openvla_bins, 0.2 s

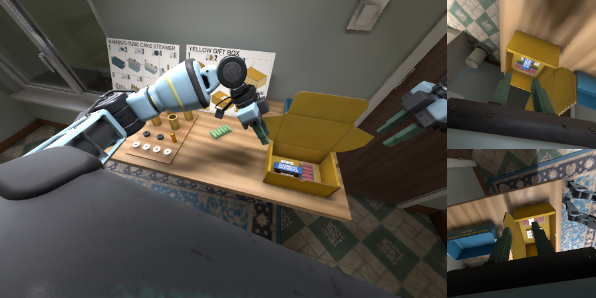R 439 -36 398, -15 58 80, -26 76 -60, 36. L 128 -40 460, 52 72 46, 25 -64 72, 35. Base. Camera 514, 0 -62 -78

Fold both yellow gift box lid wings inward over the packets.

132 119 135 128 129 128 84 106 106 137 146 142 117 82 128 128 128
